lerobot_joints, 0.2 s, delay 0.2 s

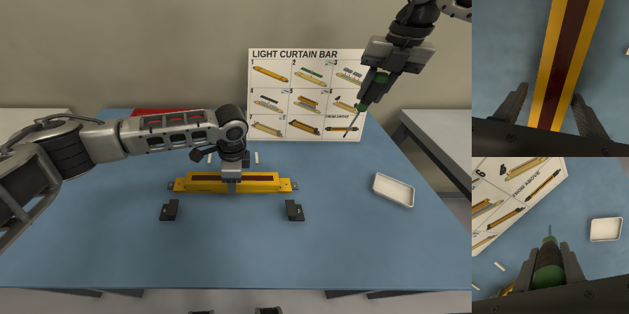R joints 104 50 -98 70 -82 96 -132, 526 -361 227, 0 0 -100, -48 -88 0, 29. L joints 71 13 -89 90 72 -87 -16, 413 -6 30, 0 -1 -100, 100 -5 0, 64. Torso joints 459. Base. Head -2 49. Camera 118 -3 470, 66 -3 -75, -4 -100 0
{"right_j1.pos": 104.5, "right_j2.pos": 50.1, "right_j3.pos": -97.9, "right_j4.pos": 69.7, "right_j5.pos": -82.2, "right_j6.pos": 96.4, "right_j7.pos": -131.7, "right_grip.pos": 26, "left_j1.pos": 71.3, "left_j2.pos": 13.2, "left_j3.pos": -88.6, "left_j4.pos": 89.7, "left_j5.pos": 71.9, "left_j6.pos": -86.8, "left_j7.pos": -16.0, "left_grip.pos": 58, "t1.pos": 459.3, "forward.pos": 0.0, "left.pos": 0.0, "turn_left.pos": 0.0, "pan.pos": -2.4, "tilt.pos": 48.7}

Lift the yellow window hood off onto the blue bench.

{"right_j1.pos": 104.5, "right_j2.pos": 50.1, "right_j3.pos": -97.9, "right_j4.pos": 69.7, "right_j5.pos": -82.2, "right_j6.pos": 96.4, "right_j7.pos": -131.7, "right_grip.pos": 17, "left_j1.pos": 71.4, "left_j2.pos": 13.0, "left_j3.pos": -88.8, "left_j4.pos": 89.7, "left_j5.pos": 71.7, "left_j6.pos": -87.0, "left_j7.pos": -15.8, "left_grip.pos": 8, "t1.pos": 459.4, "forward.pos": -0.1, "left.pos": 0.0, "turn_left.pos": 0.0, "pan.pos": -2.4, "tilt.pos": 48.7}
